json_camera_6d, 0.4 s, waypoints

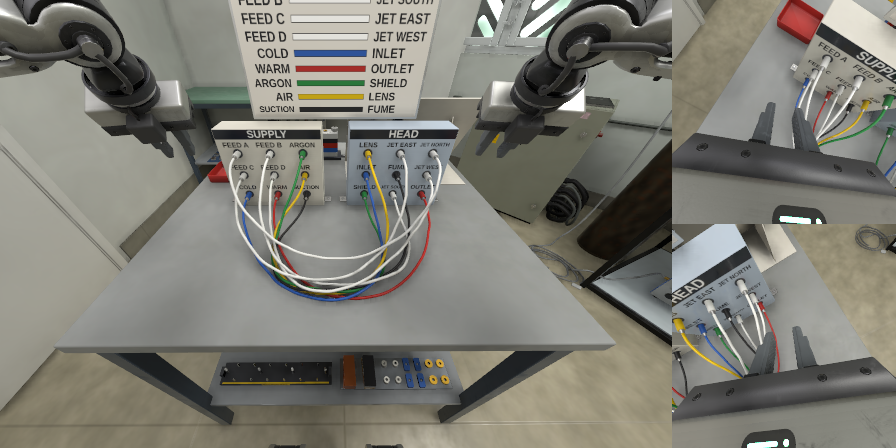R 286 -138 411, 17 27 95, 96 19 -23, 25. L -288 -138 409, -18 27 95, 95 -20 23, 25. Base. Head 0 40. Camera 405, 0 -76 -64
{"right": {"position": [0.286, -0.138, 0.411], "rotation": [0.241, -0.944, 0.225, 0.955, 0.191, -0.226], "gripper": 0.025}, "left": {"position": [-0.288, -0.138, 0.409], "rotation": [-0.250, -0.942, 0.224, 0.952, -0.197, 0.234], "gripper": 0.025}, "base": [0.000, 0.000, 0.000], "head": [0.001, 0.701]}

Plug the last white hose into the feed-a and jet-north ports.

{"right": {"position": [0.291, -0.135, 0.401], "rotation": [0.271, -0.936, 0.225, 0.943, 0.212, -0.254], "gripper": 0.025}, "left": {"position": [-0.293, -0.133, 0.399], "rotation": [-0.282, -0.935, 0.215, 0.939, -0.222, 0.263], "gripper": 0.025}, "base": [0.000, 0.000, 0.000], "head": [0.001, 0.700]}
